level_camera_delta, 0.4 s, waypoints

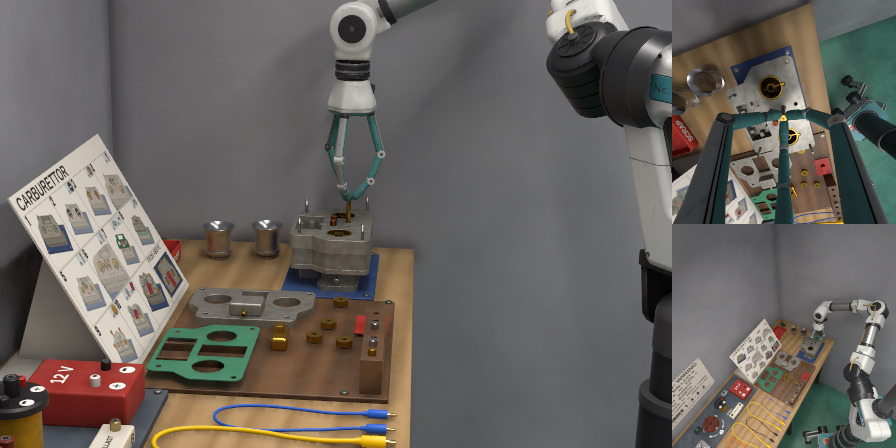R 34 500 1901, 0 100 0, 62 0 -79, 6, tips 0 -10 198, 7 5 199, -8 5 199. Base. Camera 644, 1 28 96, 100 -2 0

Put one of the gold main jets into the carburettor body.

R500524500500500500494t500511496i483492493m516492493 B500500500
